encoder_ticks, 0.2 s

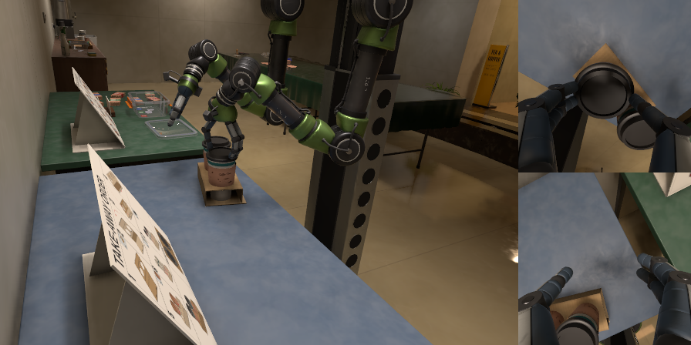R joints 5 -5 138 30 -95 114, 478 -222 201, 38 -18 -91, -42 -91 0, 92, tips 0 -55 145, 12 54 146, -12 54 146. L joints -26 0 129 22 -94 152, 409 11 160, 1 0 -100, 45 -89 0, 72, tips 0 44 145, 12 -45 146, -12 -45 146. Torso joints 615. Base. Camera 838 916 520, -49 -78 -39, -86 51 6
2106,1991,3615,2387,968,3342,92,0,-55,145,12,54,146,-12,54,146,1747,2046,3510,2303,982,3775,72,0,44,145,12,-45,146,-12,-45,146,615,0,0,2048

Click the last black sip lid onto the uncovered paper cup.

2106,1992,3613,2387,968,3342,92,0,-55,145,12,55,146,-12,55,146,1749,2037,3498,2304,1000,3766,57,0,28,143,12,-32,146,-12,-32,146,614,0,0,2048
